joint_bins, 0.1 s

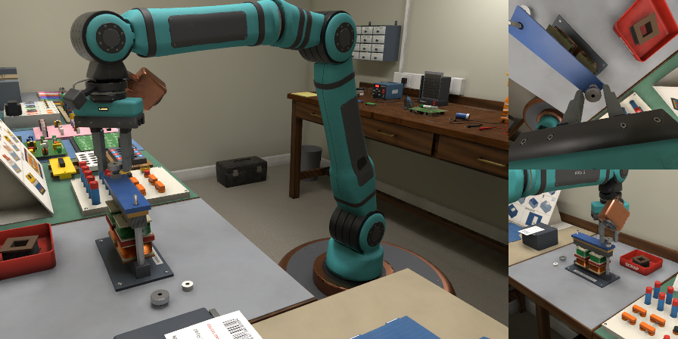R joints 8 14 81 0 85 132, 794 -97 159, 0 0 -100, 65 -76 0, 35. Base. Camera 1139 605 390, -68 -67 -31, -70 71 1

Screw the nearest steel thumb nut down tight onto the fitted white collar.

128 128 128 128 128 86 93 128 128 128
